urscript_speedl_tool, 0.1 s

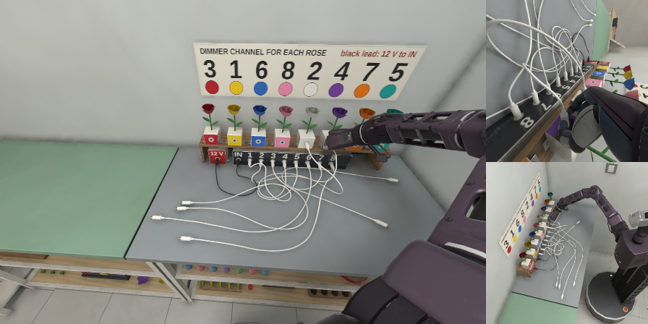R 318 420 533, 16 69 70, -98 20 2, 2, tips 16 28 91, 15 48 93, 6 38 53, -9 36 47, -19 35 43. Base. Camera 543, 0 68 73, 100 0 0

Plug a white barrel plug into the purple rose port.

speedl(in_tool([0.002, 0.000, -0.004, 0.00, 0.00, 0.00]), a=5)
rq_move(245)
set_thumb([-0.012, -0.020, 0.000])
set_index([-0.003, 0.030, 0.001])
set_middle([0.000, 0.000, 0.000])
set_ring([0.000, 0.000, 0.000])
set_little([0.000, 0.000, 0.000])
set_base([0.000, 0.000, 0.00])
